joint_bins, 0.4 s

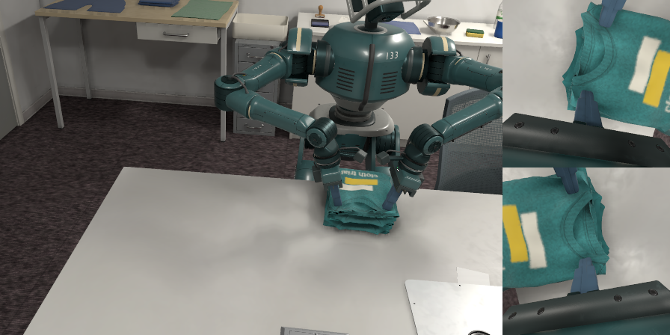R joints 84 35 -91 96 -86 72 -33, 472 -77 796, -1 30 -95, 100 5 0, 0. L joints 102 29 -115 97 -74 55 -28, 471 56 796, 2 -29 -96, -100 -3 -1, 0. Torso joints 267. Base. Camera 1613 -212 1559, -86 -7 -51, -11 99 3

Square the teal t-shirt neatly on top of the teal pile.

127 127 128 127 128 128 127 0 127 128 128 127 128 128 127 0 128 128 128 128
